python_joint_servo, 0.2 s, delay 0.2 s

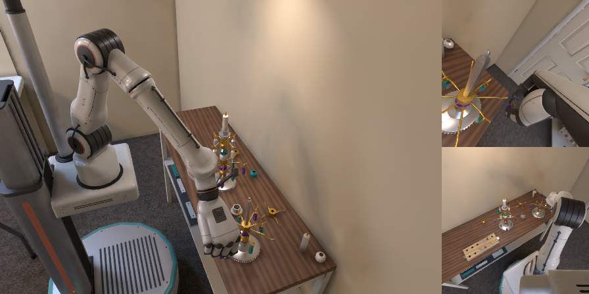R joints 47 17 120 -67 30 77, 389 -455 124, -7 1 -100, 14 -99 -2, 0, tips 28 50 177, 30 81 178, 8 57 91, -14 54 84, -30 54 77. Torso joints 506. Base. Camera 170 -952 945, 30 74 -60, 93 -36 3
arm.servo_j([0.820, 0.297, 2.095, -1.172, 0.525, 1.344])
arm.gripper.move(0.000)
arm.move_thumb(0.028, 0.050, 0.177)
arm.move_index(0.030, 0.081, 0.178)
arm.move_middle(0.008, 0.057, 0.091)
arm.move_ring(-0.014, 0.054, 0.084)
arm.move_little(-0.030, 0.054, 0.077)
torso.move(0.506)
base.move(0.000, 0.000, 0.000)

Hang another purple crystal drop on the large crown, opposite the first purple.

arm.servo_j([0.826, 0.345, 2.054, -1.226, 0.496, 1.387])
arm.move_thumb(0.028, 0.054, 0.176)
arm.move_index(0.030, 0.079, 0.178)
arm.move_middle(0.007, 0.057, 0.091)
arm.move_ring(-0.014, 0.054, 0.083)
arm.move_little(-0.029, 0.054, 0.078)
